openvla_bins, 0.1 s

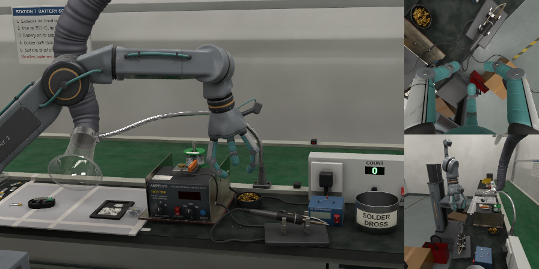R 79 75 1562, 22 90 38, 2 39 -92, 53, tips 0 -34 147, 29 18 147, -30 17 147. Camera 706, -5 -96 -28

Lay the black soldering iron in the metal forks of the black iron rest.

128 128 128 128 128 128 94 128 128 128 128 128 128 128 128 128
